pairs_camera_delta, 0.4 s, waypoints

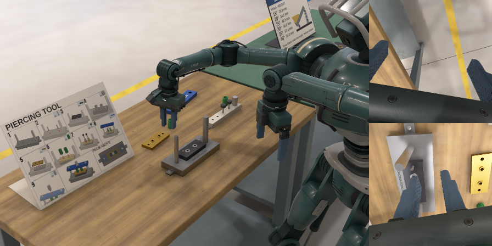R -55 3 1735, 0 86 51, -88 -24 41, 28. L 242 61 1378, 0 86 51, 34 48 -81, 110. Base. Camera 1052, 0 -86 -51

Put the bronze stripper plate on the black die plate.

R: position x=+0 y=+0 z=-1 | L: position x=+0 y=+1 z=-1 | base forward=+3 left=-18 turn_left=+1.9
